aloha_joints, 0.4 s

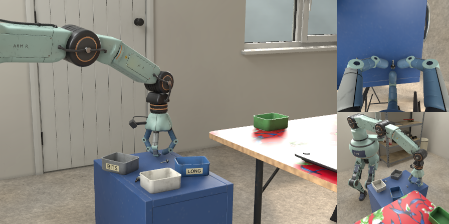R joints -60 81 33 -11 61 -32, 293 610 4, 0 -1 -100, -11 99 -1, 23, tips 0 -19 133, 17 9 133, -17 10 133. Torso joints 181. Camera 774 -868 487, -28 94 -21, 96 29 0
[-1.045, 1.417, 0.571, -0.184, 1.073, -0.555, 0.16, 0.000, -0.019, 0.133, 0.017, 0.009, 0.133, -0.017, 0.010, 0.133, 0.181]

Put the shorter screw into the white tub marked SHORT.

[-1.043, 1.443, 0.538, -0.183, 1.080, -0.558, 0.16, 0.000, -0.019, 0.132, 0.017, 0.010, 0.133, -0.017, 0.010, 0.133, 0.181]
